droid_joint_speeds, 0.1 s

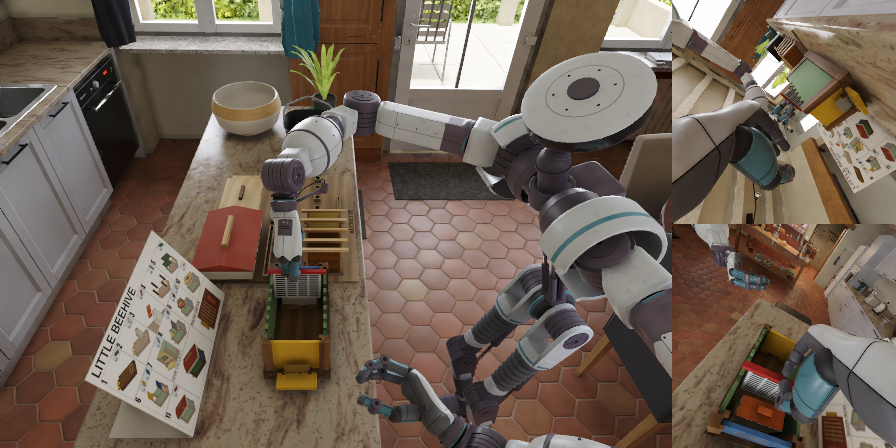R joints 109 36 -87 95 108 -62 -22, 696 11 1157, -6 -1 -100, 20 98 -2, 0, tips 24 43 133, 27 70 136, 9 56 78. L joints 69 94 -85 126 -122 -42 96, 576 342 1153, 96 -13 24, 15 99 -7, 26, tips 21 -35 153, 29 -81 154, 6 -81 155. Torso joints 520. Base. Camera 712 767 1986, -12 -74 -66, -99 14 2

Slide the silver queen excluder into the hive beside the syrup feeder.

[-0.13, 0.01, -0.07, 0.02, -0.10, 0.14, -0.04, 1.00, 0.000, 0.000, 0.000, 0.000, 0.000, 0.000, 0.000, 0.000, 0.000, 0.01, 0.00, 0.01, 0.00, 0.00, 0.01, 0.00, 0.78, 0.000, 0.000, 0.000, 0.000, 0.000, 0.000, 0.000, 0.000, 0.000, -0.002, 0.000, 0.000, 0.00]
